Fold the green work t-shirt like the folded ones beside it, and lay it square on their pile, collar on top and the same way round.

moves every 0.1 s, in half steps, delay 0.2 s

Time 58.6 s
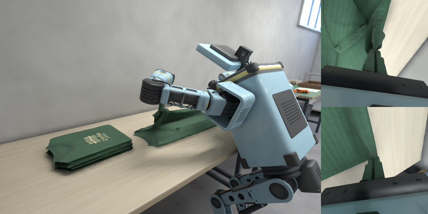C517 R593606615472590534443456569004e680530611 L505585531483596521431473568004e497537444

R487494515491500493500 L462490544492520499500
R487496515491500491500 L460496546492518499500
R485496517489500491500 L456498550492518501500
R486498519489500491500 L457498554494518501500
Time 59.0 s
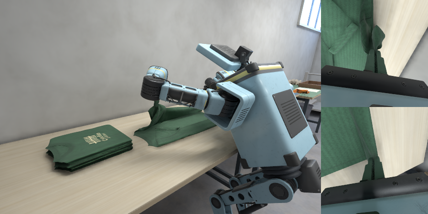C517 R591604618478594527441465572004e677530611 L497582540488598516442480579004e497536454

R486500519489500491500 L456500552494518499500
R485500517491500493500 L456500550492518501500
R485500517491500493500 L458506550490518505500
R487504517491500493500 L460514548489516509500e523496572
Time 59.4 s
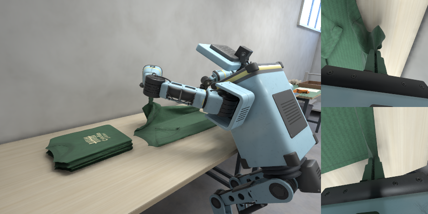C517 R587604622484597520439475575004e671530611 L488582551491599512453485587004e499536467

R487506517491500493500e470502497 L460524546487514511500
R485508517491500493500 L462532546489514511500
R485508517491500493500 L466542541489514511500
R489512515491500495500 L469546535489512511500
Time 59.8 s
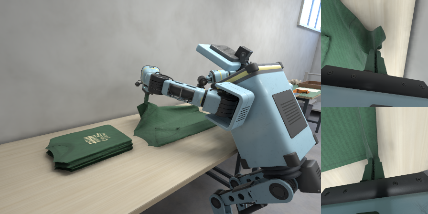C517 R584604626490599513437483576004e665532611 L479585561487599504464491593004e503536483

R491512513493500495500 L477542530491512511500
R491512511495500494500 L482538524493512511500
R491512509495500494500 L484540520495510510500
R491512509496500496500 L485540517495508510500
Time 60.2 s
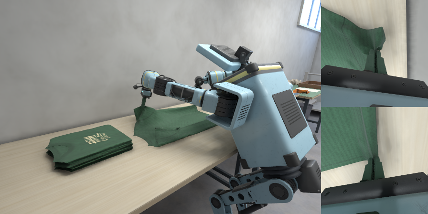C517 R582607629494600507437491577004e660534611 L473595569480598498474496596004e510541496

R493514511496500498500 L489540517497506508500
R495516509496500496500 L491540515499506506500
R495514507 L491538513499506508500
R497514506498500496500 L493536509497506508500
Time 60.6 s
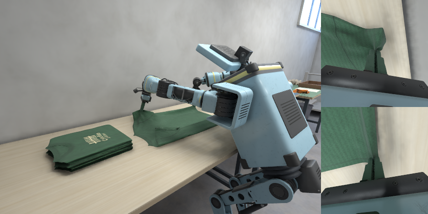C517 R580610631497600504437495577004e655537610 L470604572473596496479498598004e514547503

R497514506496500496500 L497534508497506506500
R496512504 L497530506498506504500
R496510504498500498500 L498528504498506504500
R498510502 L498524502498504504500
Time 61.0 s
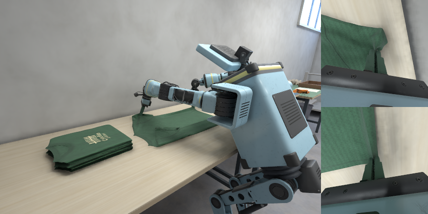C517 R579613633499600502436498577004e652540610 L469611574469595495483499599004e516551506

L500516502
hold
hold
hold
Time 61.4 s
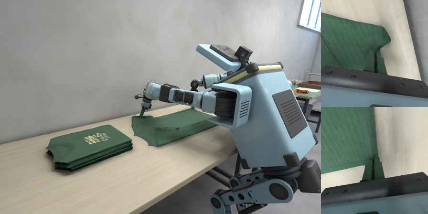C517 R579614633500600501436499577004e650541609 L469616575466594495486500599004e517554507

hold
R500500502
hold
L498502500
L498502500500500500510
L500502504500500500508
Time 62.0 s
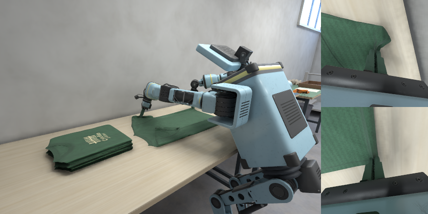C517 R579614633500600501436499577004e650541609 L469616575466594495486500599004e517554507

L499500506500500500507
L499500508
L501500508500500500509
L501500508
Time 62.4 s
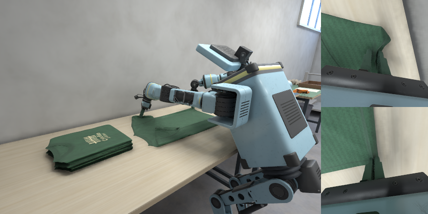C517 R579614633500600501436499577004e650541609 L468616575466594495486500599016e518555508

L499500508500500500507
L499500508
L499502508500500500507
L499502508
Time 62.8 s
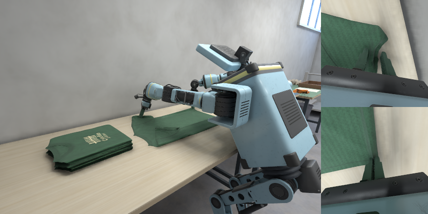C517 R579614633500600501436499577004e650541609 L468616577467594495486500599032e521556512

L499502508
hold
hold
L498500500
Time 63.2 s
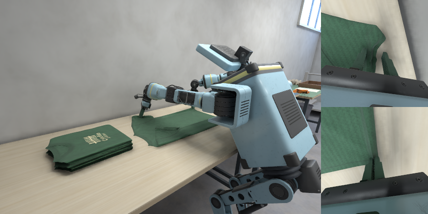C517 R579614633500600501436499577004e650541609 L468617579467594495486500599039e527558516

L498500500
hold
hold
L500494500
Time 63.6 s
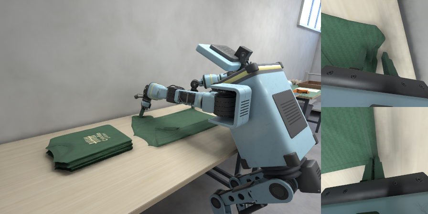C517 R579614633500600501436499577004e650541609 L468617579467594495486500599039e528558517

L500486498
L498482498500502502500
L496484496
L494490499499508506500
L490494499499514510500
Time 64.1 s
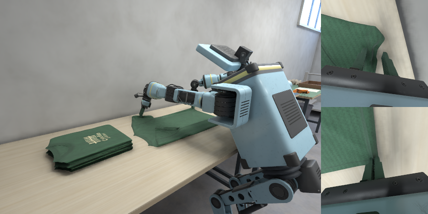C517 R579614633500600501436499577004e650541609 L468614579466594496486500599039e525556515

L486496497499518512500
L482496498501518514500
L480498500501518514500
L478498500499516512500
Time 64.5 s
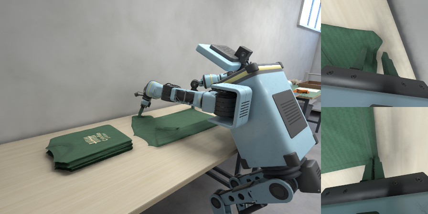C517 R579614633500600501436499577004e650541609 L466613578461592498494500600039e519554510

L480498500499514508500
L484498499501510508500
L490500499500506504500
hold
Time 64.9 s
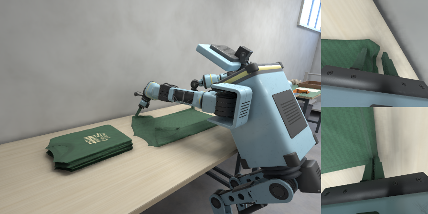C517 R579614633500600501436499577004e650541609 L461612578452587504508500600039e515553505

L500500502500500500500
hold
hold
L497500490
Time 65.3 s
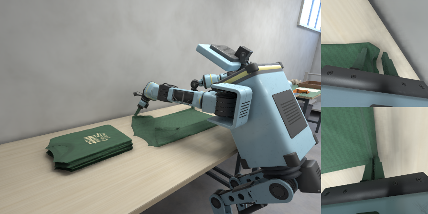C517 R579614633500600501436499577004e650541609 L460612578450587505510500599039e515553505

L494500482
L492500481
L492502483
L493506489
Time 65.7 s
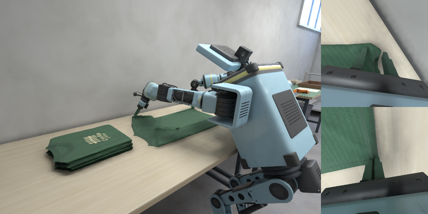C517 R579614633500600501436499577004e650541609 L459612576450586505510500599039e513552502

L491510493
L492514499
L492514503
hold
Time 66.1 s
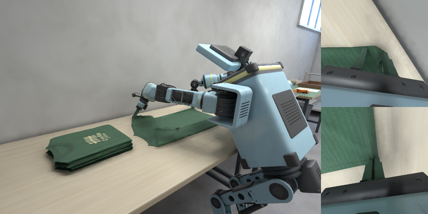C517 R579614633500600501436499577004e650541609 L458613574450586505510500599039e511553500

L500504500
hold
hold
hold
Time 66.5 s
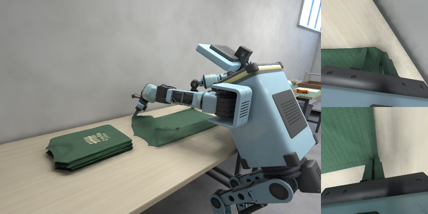C517 R579614633500600501436499577004e650541609 L457615574450586505510500599039e512554501

hold
L498502500
L496504500
L498506502
L498506502
L498504500
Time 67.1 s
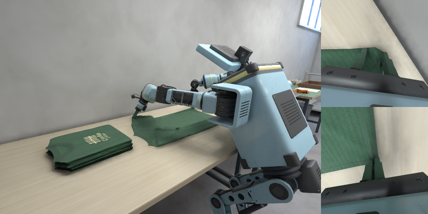C517 R579614633500600501436499577004e650541609 L456615574450586505510500599039e512555501

L496504500
L496506500
L498506500
L498506500
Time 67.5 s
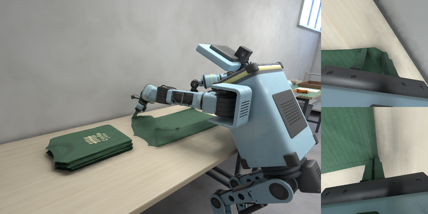C517 R579614633500600501436499577004e650541609 L455616574450586505510500599039e512555502

hold
hold
L498506500
hold
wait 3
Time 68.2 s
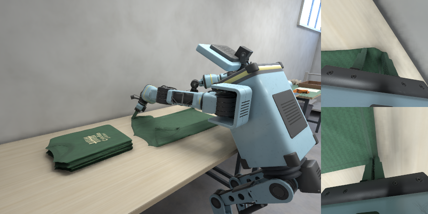C517 R579614633500600501436499577004e650541609 L455617574450586505510500599039e513556502

L498508496
L497508494500500500492
L497508492
L499508492500500498496
L499508492
L499508492498498500495
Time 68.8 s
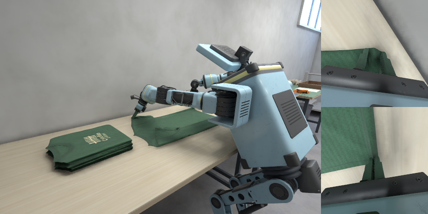C517 R579614633500600501436499577004e650541609 L455617573450586506510500599031e512556501

L497508492
L497508492500500500495
L497508492500500498500
L499508492498500498495
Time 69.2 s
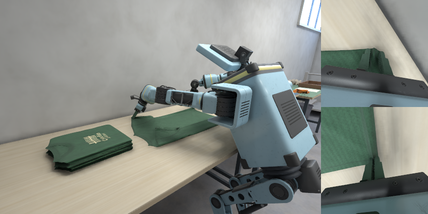C517 R579614633500600501436499577004e650541609 L455617572449586505510500600022e511555500

L499510492
L499510492500500500496
L497508490
L497508492498500498495
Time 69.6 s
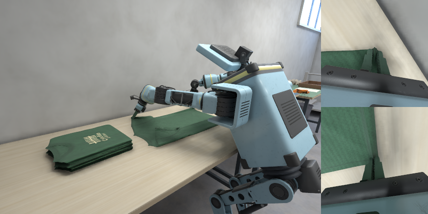C517 R579614633500600501436499577004e650541609 L455617571450586505510500600013e510555498

hold
hold
hold
hold
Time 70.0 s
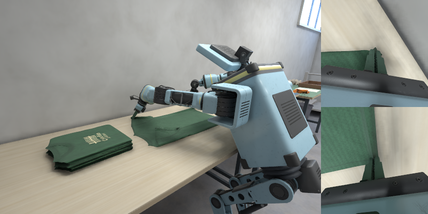C517 R579614633500600501436499577004e650541609 L454617570450586505510500599004e509555497

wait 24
R500498498 L500500496500498498500
R500496498 L502490496502496496500
R502492498 L502480496501494494500
R504490496500500502500 L503472494501494494500
R504490496 L505470493501494494500
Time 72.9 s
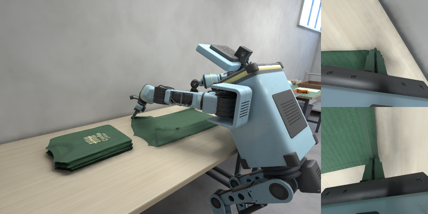C517 R579614633500600501436499577004e650541609 L455615570452587505508499600004e509554497

R504492496502502502500 L505470493501492492500
R504492496 L507468493501492492500
R504490496 L509466491503492492500
R504490496502500502500 L511464489503492490500
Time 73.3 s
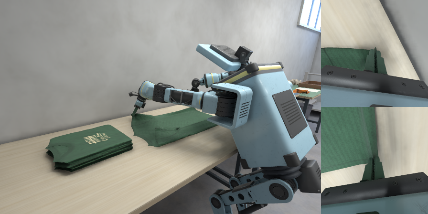C517 R579612632498600502437497578004e652539610 L456609568456590504503497600004e508551496

R505490493 L511464487503490490500
R507490493502500502500 L513464485503490490500
R507490491 L515464485503490490500
R505490491502500502500 L515464483503488490500
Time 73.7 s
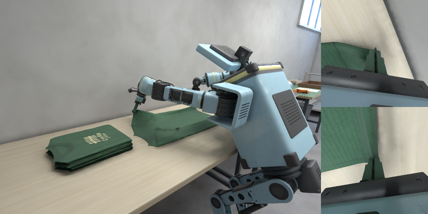C517 R580609631497600504437495578004e655538610 L458601566462593503496495600004e507547493

R507490491504500504500 L516466482505488488500
R509490489505500506500 L520464478509486485500e487476467
R509490489505500506500 L524462474511486485500
R509490489506500503500 L525464470511484487500
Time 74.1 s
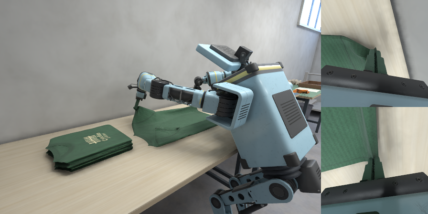C517 R582607629495600507437492577004e658536611 L462593562470595504487492599004e505544489

R509492489506500503500 L527466465513484485500
R509492487507500505500 L529468463513484485500
R511494487507500505500 L531472461513482485500
R513496485509500505500 L535478461511482485500
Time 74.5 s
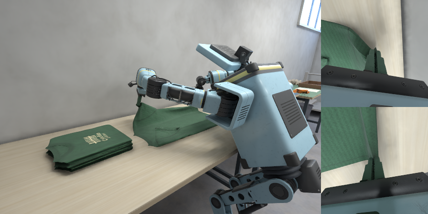C517 R584605626491599511438486577004e663533611 L468585555479597510474484595004e501540478

R511498485509500507500 L535486461509484487500
R511498487509500507500 L534492459507484491500e491496445
R511500487507500507500 L534494457506482495500
R513500487507500505500 L538494454504482498500
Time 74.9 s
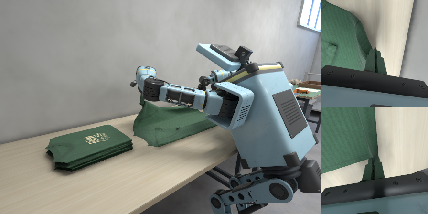C517 R586604624486598517438479576004e668531611 L474581548486598516462480590004e498540465

R511500487509500505500e518490498 L538494454504482498500
R511500485509500507500e520490498 L536496455504482498500
R511500485509500507500e518492498 L536498455504482498500
R511502487509500507500 L536500457504482498500
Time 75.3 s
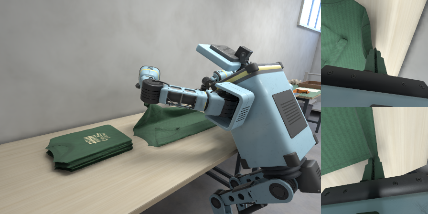C517 R589604621482596522440471574004e673530611 L482580538486597518450477583004e496539453

R511502487509500507500 L536504459506482497500
R511506487509500507500 L534512459506484497500
R509508489509500505500 L534518459506484499500
R509508489509500505500 L533526461508484499500
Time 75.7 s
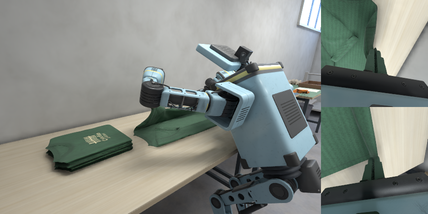C517 R591605617476592529442462572004e677529611 L491580527484597520437474574004e497540443

R509508489509500507500 L531530463508484499500
R507510489509500507500 L529532463506484497500
R507510491507500505500 L525532468506484497500
R507510491507500505500 L522534474506484499500
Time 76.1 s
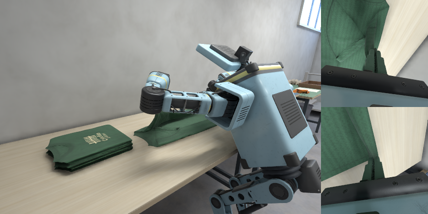C517 R593606615472590534443456569004e680530611 L498585520481595523430471565004e498544432

R505510491507500505500 L520534476506486499500
R505510493507500505500 L516532480508488499500
R505508493507500505500 L514532481508488497500
R505508493507500505500 L513534483506488497500
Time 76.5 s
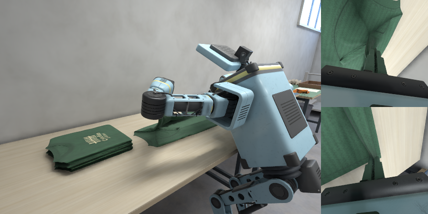C517 R595609613468586539446449567004e681532612 L503593513479594526422468554003e500547425

R505508493506500503500 L513536485506488499500
R504508496504500504500e500500500 L511534487506488499500
R502508496504500504500 L509534487506488497500e507506485
R502508496504500504500 L507532489504490498500e505504488
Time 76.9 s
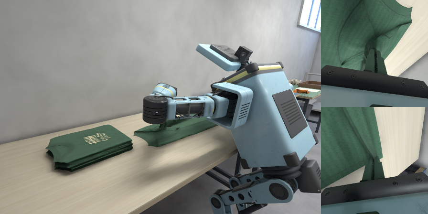C517 R596611612465583543447445564004e682534612 L506601510477593528418466545003e501550420

R504508496504500504500 L507530491504492500500e503502490
R504508498504500504500 L507530493504492500500e503506492
R502506498504500504500 L505526493504492500500
R502506498 L503526494504494500500
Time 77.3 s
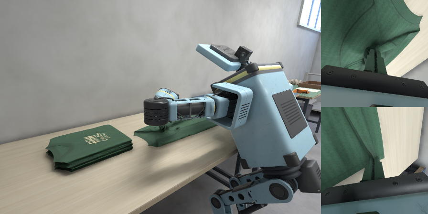C517 R596612611463581545449441563004e682535612 L508608508476592530414465538003e503552417

R502506498502500502500 L504522496504494500500
R502504500502500502500 L502512498
hold
hold
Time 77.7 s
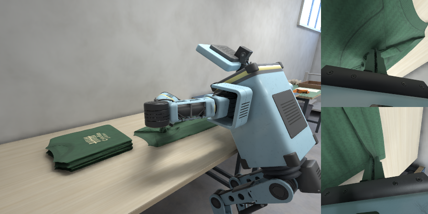C517 R597614610461579547450439562004e682536613 L509613507474591531413464533003e503553416

hold
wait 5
R498496500 L496494504498502500500
R498494502498500498500 L493488509
R498494504496500496500 L489482513498504500500
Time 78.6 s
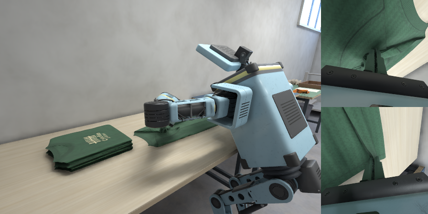C517 R597614610461579547450439561004e682537613 L509613507475592531413464533003e503553416

R496492504496500496500 L487478515496506500500
R495490507496500496500 L485474517496508500500
R495490507496500496500 L484472520496510500500
R495488509496500496500 L480470524494510503500
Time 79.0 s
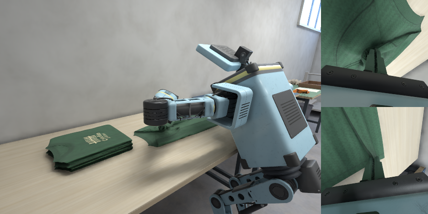C517 R596612611463581545448442563004e682535612 L506608510476592530414465537003e502552419

R495488510495500494500e502496500 L478468528494510503500
R493488511493500495500e498504500 L477468530494512501500
R493490511493500495500e496506500 L473468533494512501500
R491490513493500495500e498496500 L471468537494512503500
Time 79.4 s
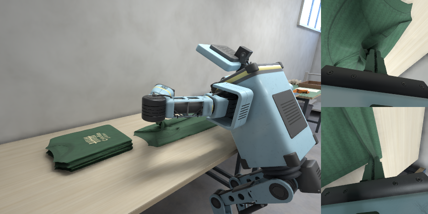C517 R595610613466584542447446565004e682533612 L502602514477593528417466544003e500550424

R491490513491500493500e490496499 L469470537492514503500
R489490513491500493500e488494499 L466468541492518503500
R487490515489500491500e482488498 L462468546492520503500
R485490515489500491500 L460468548492520503500
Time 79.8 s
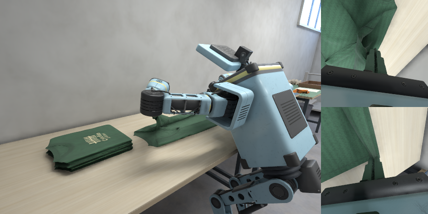C517 R593607616471588536444453568004e681533612 L495595523479595525423469556003e498547432

R485490517489500491500 L458470550492520501500
R485492517489500491500 L456474552492522501500
R486494519489500491500 L457476554492522503500e500482564
R486498519489500491500 L458484550492522503500e502484564
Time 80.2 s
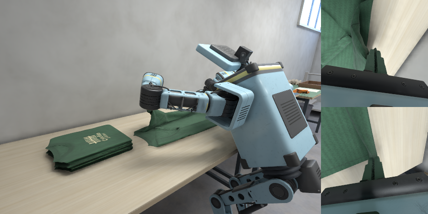C517 R590605619477593529441463572004e677531612 L486588534483596522433472569003e496544444

R487498517489500491500 L458490550492522505500e504490564
R489502515489500493500e486504499 L462500546494520505500e505496554
R487502515491500493500e478510500 L464502543499518506500e506498548
R489502515493500493500e478510500 L466508541501516506500
